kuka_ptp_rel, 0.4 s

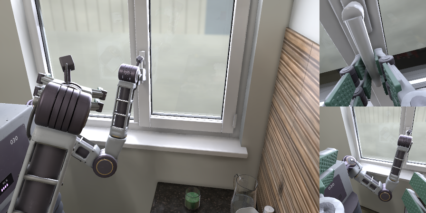R joints 78 29 -24 98 -43 86 -3, 400 -53 834, -40 89 -23, 88 30 -36, 112. L joints 47 1 22 122 106 92 10, 414 619 651, 0 94 -34, 100 1 3, 17. Torso joints 505. Camera 709 -622 1077, -14 89 -43, 99 16 0

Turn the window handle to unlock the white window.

R: PTP_REL {A1 -0.01, A2 -0.14, A3 -0.17, A4 -0.78, A5 -0.12, A6 0.34, A7 -0.43}
L: PTP_REL {A1 1.26, A2 -2.63, A3 1.17, A4 -0.78, A5 3.16, A6 -4.38, A7 15.04}
L: GRIP(8.2)
